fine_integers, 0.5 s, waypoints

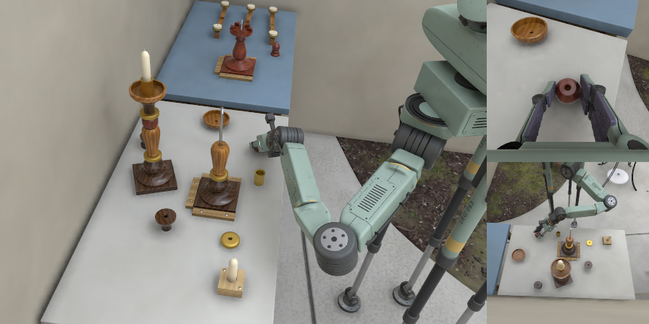R 531 -337 31, 7 -74 -67, -99 -10 0, 42. Camera 893 771 978, -20 -72 -66, -98 21 7
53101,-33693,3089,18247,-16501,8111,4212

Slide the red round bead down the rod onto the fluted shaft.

53087,-33688,3110,18249,-16508,8106,3240
